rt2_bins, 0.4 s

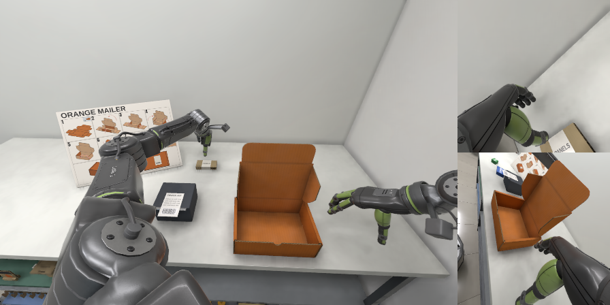R 520 66 916, -1 0 -100, -3 100 0, 96, tips 15 -14 122, 21 107 124, 4 108 124, -13 108 121, -28 105 101. L 481 687 854, -7 7 -100, -71 -70 0, 67, tips 17 -6 125, 21 -87 125, 4 -88 125, -13 -89 121, -27 -86 110. Base. Head 49 35. Camera 82 71 1352, 54 61 -58, 75 -66 0

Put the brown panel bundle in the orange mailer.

0 128 127 128 128 128 128 0 128 128 128 128 128 128 128 128 128 128 128 128 128 128 128 125 120 132 128 128 129 78 126 128 127 128 128 128 128 128 128 128 128 128 128 128 128 128 128 128 128 128
